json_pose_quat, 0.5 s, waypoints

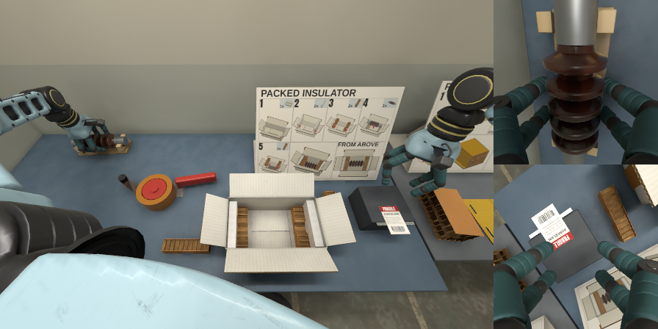R 485 -222 999, -24 0 -97, 14 99 -3, 46, tips 19 -31 131, 19 31 131, -19 31 131, -19 -31 131. L 363 727 862, 20 10 -98, -88 -43 -22, 51, tips 18 33 131, 19 -35 131, -19 -35 131, -19 33 131. Base. Head 23 54. Camera 120 30 1401, 54 22 -81, 38 -92 0
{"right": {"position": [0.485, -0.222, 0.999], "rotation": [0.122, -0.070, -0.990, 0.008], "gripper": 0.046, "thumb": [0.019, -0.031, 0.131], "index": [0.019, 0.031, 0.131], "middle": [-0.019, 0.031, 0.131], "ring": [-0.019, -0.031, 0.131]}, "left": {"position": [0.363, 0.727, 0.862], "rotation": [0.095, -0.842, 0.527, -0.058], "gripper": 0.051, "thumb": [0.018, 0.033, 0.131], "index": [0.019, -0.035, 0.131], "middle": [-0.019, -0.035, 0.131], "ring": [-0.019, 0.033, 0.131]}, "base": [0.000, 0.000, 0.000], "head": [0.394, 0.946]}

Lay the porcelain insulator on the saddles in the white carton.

{"right": {"ring": [-0.019, -0.031, 0.132]}, "left": {"position": [0.362, 0.702, 0.918], "rotation": [0.090, -0.843, 0.528, -0.056], "gripper": 0.036, "thumb": [0.018, 0.013, 0.125], "index": [0.019, -0.002, 0.121], "middle": [-0.019, -0.002, 0.121], "ring": [-0.019, 0.002, 0.121]}}
